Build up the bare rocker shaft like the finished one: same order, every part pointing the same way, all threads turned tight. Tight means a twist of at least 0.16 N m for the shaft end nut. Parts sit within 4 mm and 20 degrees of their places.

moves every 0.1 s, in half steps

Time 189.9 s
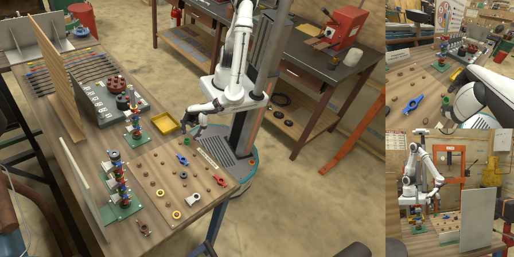C545 R514725467478592467416499554024t521535677i521598678m509562606r486557594l470556584e564589541

hold
hold
R488508505
R480520507
R484538505
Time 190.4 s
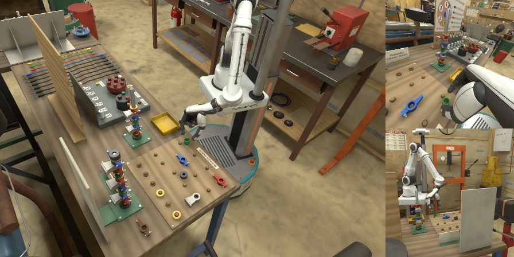C545 R512727468479592467416500554024t521535677i521598678m509562606r486557594l470556584e563590540

R494548504
R500542502
R500526502
R500512502
hold
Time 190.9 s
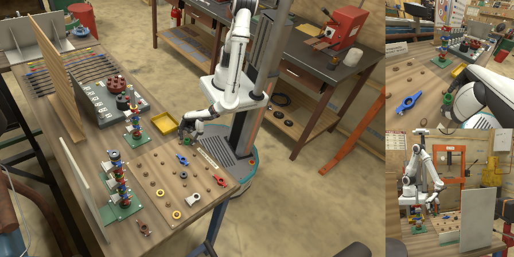C545 R511736468479592467416500554024t521535677i521598678m509562606r486557594l470556584e561593532

hold
hold
Rt500506500i500496500
hold
Ri500496500
Rt500504500i500496500
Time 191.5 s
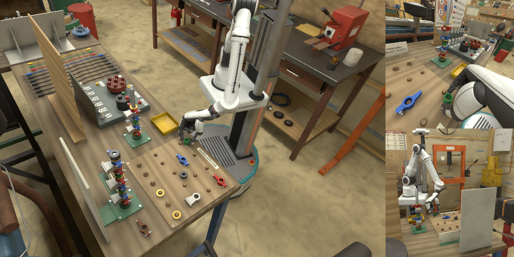C545 R511736468479592467416500554017t522540677i522595678m509562606r486557594l470556584e561593532

Rt500504500i500496500
Rt500504500i500496500
Rt500504500i500496500
Rt500501500i500495500
Rt500502499i500498499m500500499
Rt500506498i500495498m500500496r500500497l501500498
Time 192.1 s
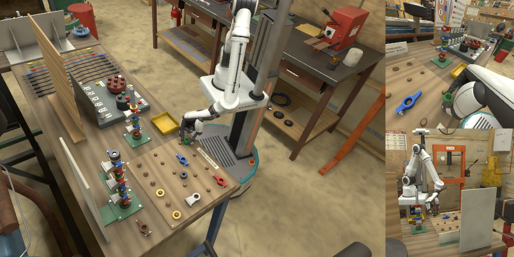C545 R511736468479592467416500554011t522544677i522590678m509562606r486557594l470556584e561593532

Rt501508498i501494498m500499495r500500496l501501496
Rm500500495r500500496
R500496502m500500495r500500496l501501496
R500494502m500500495r500500496l501501497
R500490502t500506498m500500496r500500496l500501497
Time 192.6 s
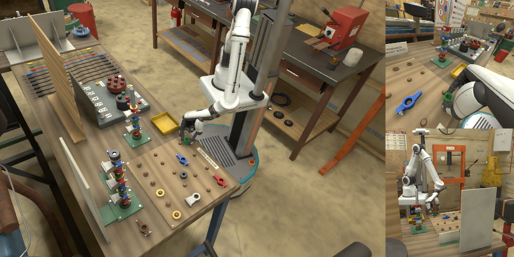C545 R511736468479592467416500554010t522545676i522590678m509562599r486557588l470557580e562593532

R500488502m500500496r500501496l500500497
R500480502m500500496r500501496l500500497
R500472502m500500496r500501496l500501497
R496454502m500500496r499501496l500501497
R492432502
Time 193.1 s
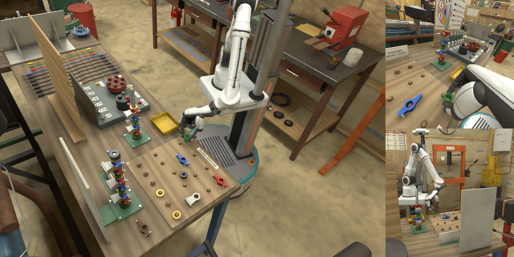C545 R511729468479592467416500554010t521545676i522590678m510562592r486558582l469558574e562590538

R488410501500498500500m500502498r499502498l500501498
R482398501
R476392503500498500500
R470392505500498500500
R464392504500496502500
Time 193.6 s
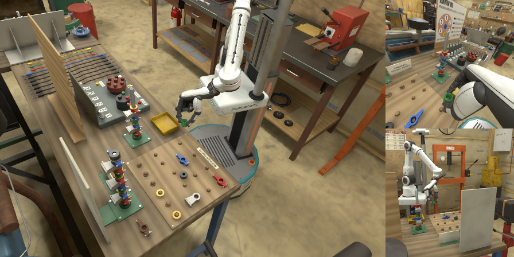C545 R507705468480592467415501553011t521545676i522590678m510564590r486560580l469559572e564585560

R460396504500496502500
R454396504500496502500
R448398505500496502500
R442404507500496502500
R435408509500496502500
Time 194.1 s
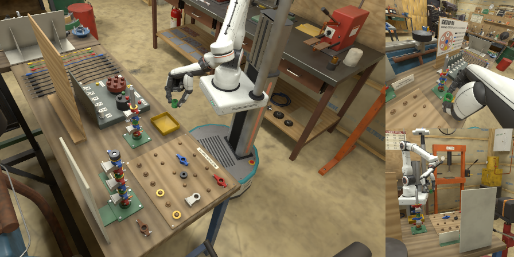C545 R493675469482592466413500549011t521545676i522590678m510564590r486560580l469559572e567585573

R427412510500494502500
R421422512500494502500
R411434512500494502500
R403448513500492502500
R397466515498492502500
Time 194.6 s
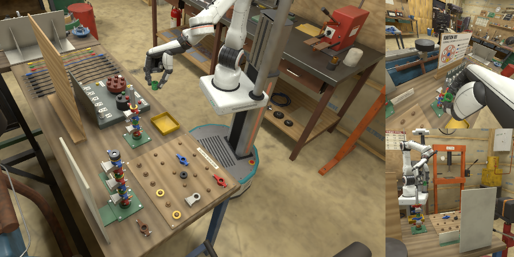C545 R474656472484592465410501543011t521545676i522590678m510564590r486560580l469559572e568585571

R393482517498492502500
R403498513500494502500
R423506512500494504500
R454508508498496504500
R482504505498498504500
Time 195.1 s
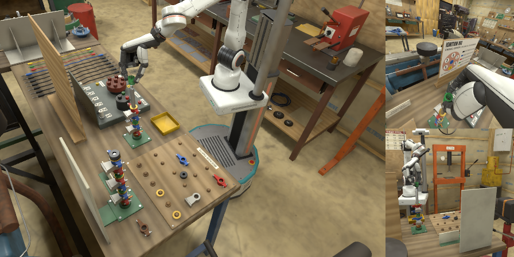C545 R448654475487592464407501536011t521545676i522590678m510564590r486560580l469559572e562585564

hold
hold
hold
hold
R502500502
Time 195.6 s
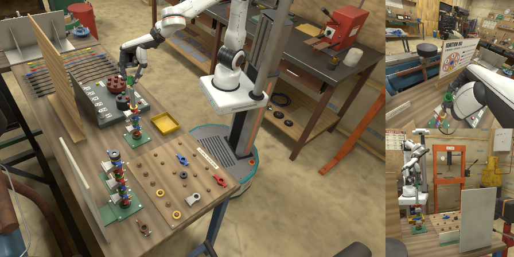C545 R448654475486592463407500536011t521545676i522590678m510564590r486560580l469559572e562585564

R502500502t501506499m500500499r500501499
R502500502
hold
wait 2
R502514502502500498500
R502528500504500498500
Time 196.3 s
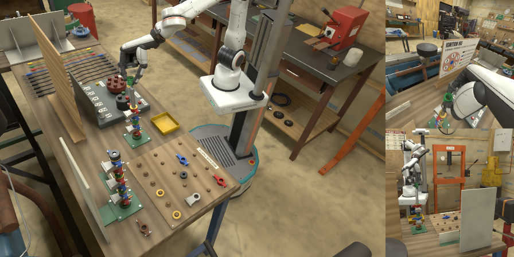C545 R448655475486592464407500536011t522545676i522590678m510564589r486561579l469559572e561585564

R500534500506500498500
R500528502
R502530504500504500500
R502538502498508500500
R504560502496516502500
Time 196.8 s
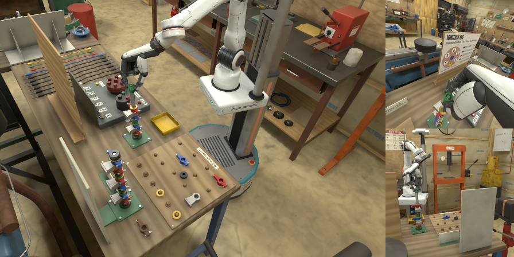C545 R448664475486593466407500537011t522545676i522590678m510564589r486561579l469559572e559585562

R504576502496522502500
R504580502496522502500
R502568500498518502500
R504550502500512500500
R502530502500506500500
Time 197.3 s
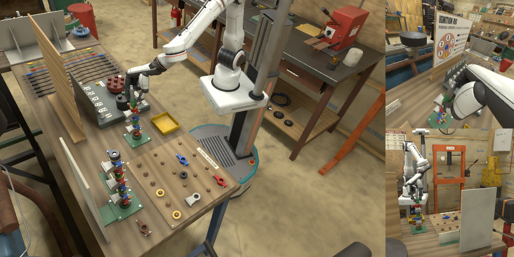C545 R448683475479592467415500553011t522545676i522590678m510564589r486561579l469559572e554587555

R502512504
R502502502
hold
hold
hold
hold
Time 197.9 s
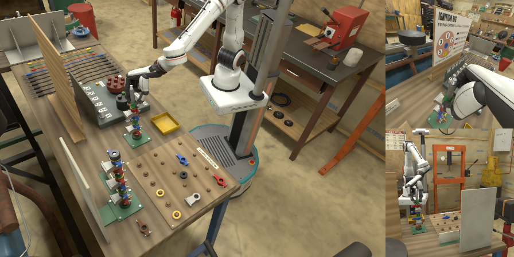C545 R448686475479592467416500554010t522545676i522590678m510564589r486561579l469559572e554587554

R500498504
hold
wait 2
Rt501504499i500497499
Rt501491502i499511502m500500503r500500501
Rt500472504i498536503r500499502l501499502
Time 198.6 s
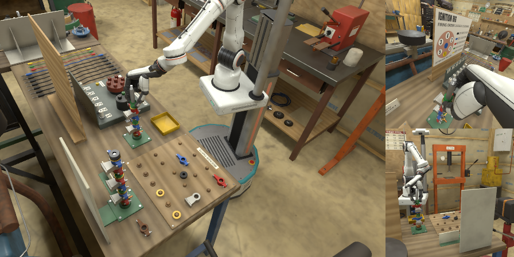C545 R448686475479592467416500554011t522545676i522591678m510564589r486561579l469559572e554587554

Rt498454502i498545501m499500508r500498508
Rt499449497i501539498m499500511r500495509l501499506
Ri502522496m499500509r500498510l501497509
Ri502514497m500499507
Rm500498505r500501505l500500504
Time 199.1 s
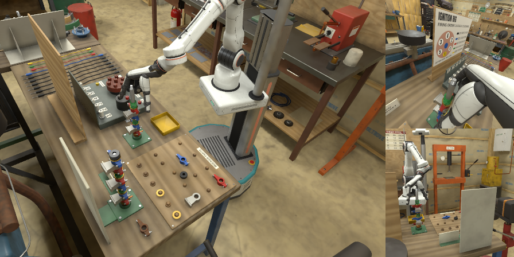C545 R448686475479592467416500554095t521486676i522641678m509563602r486557591l470556582e554587554

Ri500507498l500500503
R502494502t500506501i499497501
R506484506t500512501i499490501
R511472513t500515501i500489501
R527466525t500512500i500489500
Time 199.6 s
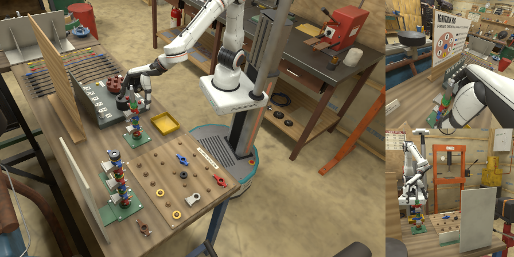C545 R449683476479592467416500554081t522497677i521637678m509561605r486557594l470556584e555586556

R544468534502498498500t500511500i500489500
R562474533t500512500i500488500
R577482526504496498500t500512500i500488500
R586496508504494496500t500511500i500489500
R584510492506494496500t500509499i500488497
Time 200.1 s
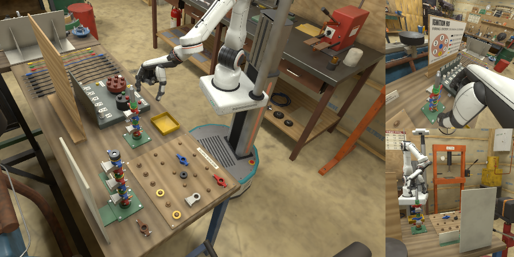C545 R467677482481593468414500552055t522514677i521620678m509561605r486557594l470556584e566585569

R575526474506494496500t500509494i500488490
R568534459504494494500t500509488i501488482
R559540447504494494500t500508485i502489482
R549544440504494496500t500504491i502492489
R539548436504496496500t501505489i501497496
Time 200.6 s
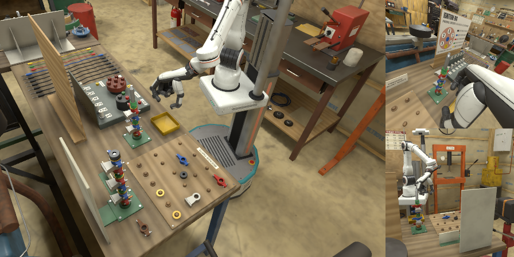C545 R484686471484595472412499548031t522528662i523600657m509561605r486557594l470556584e564585564

R533548434502496496500t502508492i500502501
R525546431502494496500t502511493i500499501m500500498r500500498l501500499
R521546429502494496500t500500498i500498499m500501500r500500499l501500500
R518546427502496496500t500498501i500501500
R514546429502496498500t500504499i501493497m500500499r500500499l500500499
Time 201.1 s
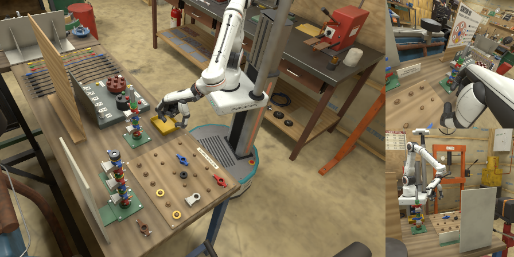C545 R491698454487596475411499545023t524536654i524598657m509562605r486557593l470556584e558589543

R510546426500496498500t500501500i500499499m500500501r500500501l500500501
R506546426500496498500
R502544426500496498500
R500542426500496498500
R496542426500496498500
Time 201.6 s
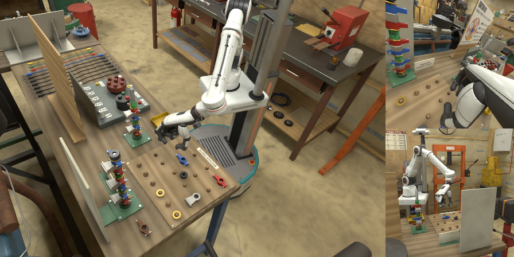C545 R493711434489597478410500543023t523536654i524597656m509562606r486557594l470556585e554599523

R494542426500496500500
R492542424500496500500
R490540423
R486538423498498500500
R484536425498498500500
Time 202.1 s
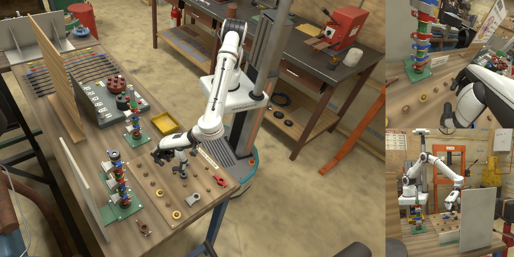C545 R490724411491597479409500540023t523535654i524597656m509562606r486557594l470556585e550614504

R482536427
R481532433498498500500
R485524445
R488514461498498500500
R493504482
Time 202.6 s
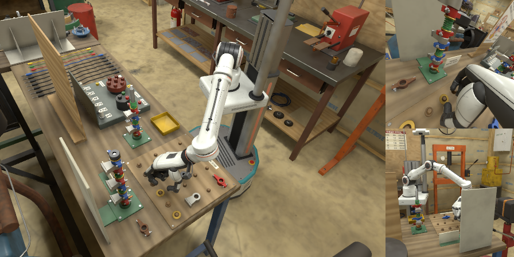C545 R486732394492598480408500539023t523535654i524597656m509562606r486557594l470556585e547632492

hold
hold
hold
hold
hold
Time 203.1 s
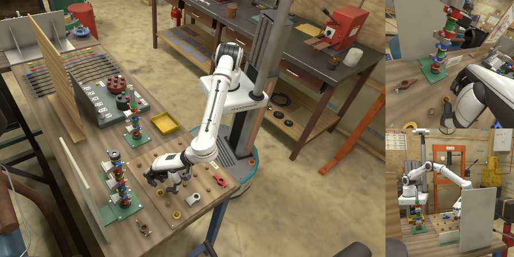C545 R486732393492597479408500539023t523535654i524597656m509562606r486557594l470556585e547632492

R494514502
R490532502
R492540502
R498532502
R500522502
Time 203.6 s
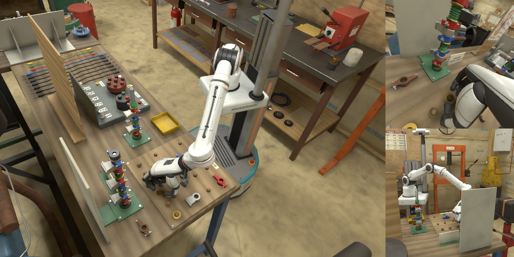C545 R484740393492598479408500539023t523535654i524597656m509562606r486557594l470556585e545636490

R500514504
R500504502
hold
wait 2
Rt501505500i501496500
hold
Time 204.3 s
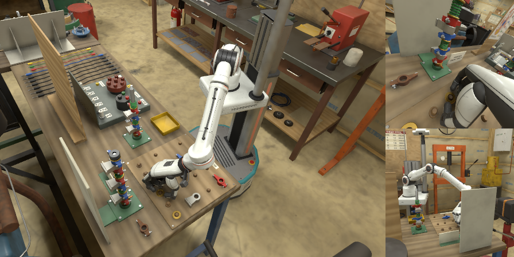C545 R484742393492597479408500539020t524537655i524596656m509562606r486557594l470556585e545638490

Ri501496500
Rt500502500i500496500
Rt500502500i500496500
Ri500496500
Rt500503500i500496500
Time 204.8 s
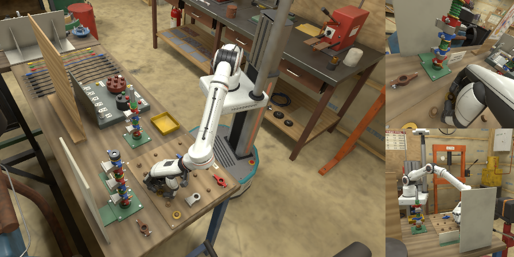C545 R484742393492597479408500539014t524541655i525591656m509562606r486557594l470556585e545638490

Rt500499500i500499500
Rt500501499i500498499m500500498r500500498l500500498
Rt500502498i500497498m500499495r500500496l500500496
Rt501504499i501496499r500500496
R502492502t501505499m500500495r500500496l501501496
R502484502i501496499m500500495r500500496l501501496
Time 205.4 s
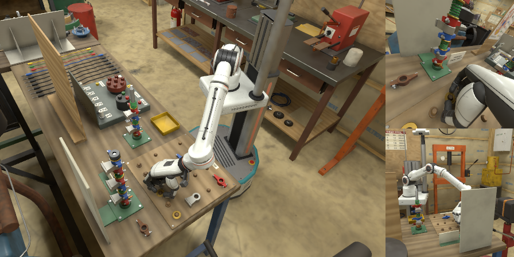C545 R484741393492597479408500539012t524542655i525590656m509561600r486557590l470556581e545637490

R500472504t500506498i500494498r500500496
R497456512t500506498m500500496r500501496l500501497
R493440528t500504498i500495498m500500496r500501496l500501497
R490424544t500503499i500497499m500501496l500501497
R485412553r499502498
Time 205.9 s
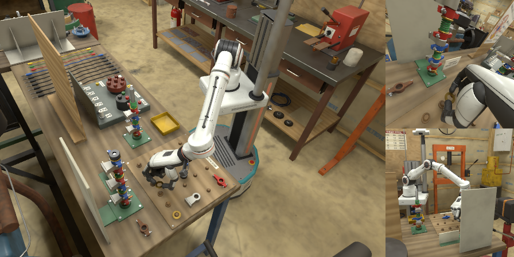C545 R483729398491597479408500539012t524542655i525590657m509562593r486558584l470558575e546627496

R483406559t500504499i501496498m500501499
R483406563i501495498m500501499r499502498
R483406565502500500500t500505498m500501498r500502498l500501499
R481408565i501494498r500501497l500501498
R481410567t500506498i501494497m500501498r500501498
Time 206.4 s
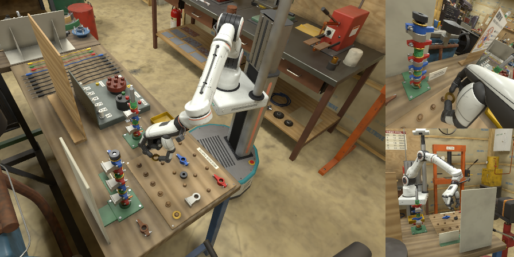C545 R478707413491597478408500539013t524542655i525590657m509563591r486560582l469559574e547607512

R479412571502498500500
R477414571r500501499
R475416571m500500499
R472416573
R468420577
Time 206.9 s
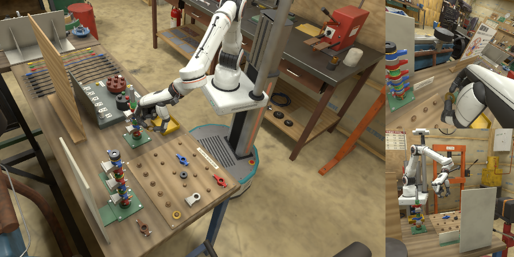C545 R471682433492597478407500538013t524542655i525589657m509564589r486561580l469559573e549595531

R462426576502500500500
R456432578
R452440582502498500500
R448450584
R444462587
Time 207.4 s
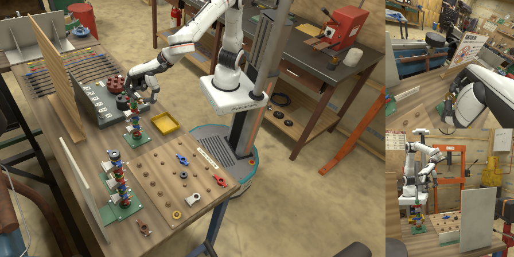C545 R459665454492597479407501536013t524542655i525589657m509564589r486561580l469559573e552589547

R445476591
R454490586500500502500
R469500571
R486504545
R497502520
